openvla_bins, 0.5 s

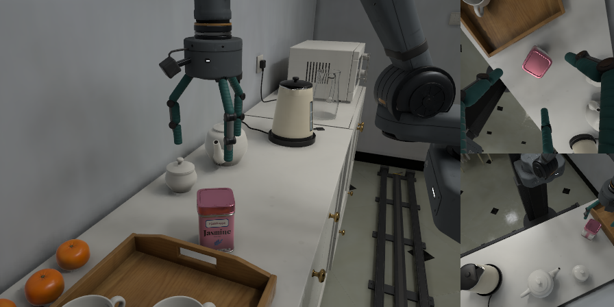R -30 -15 668, -1 92 40, -99 -6 13, 128. Camera 482, 1 -92 -40

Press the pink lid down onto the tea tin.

done
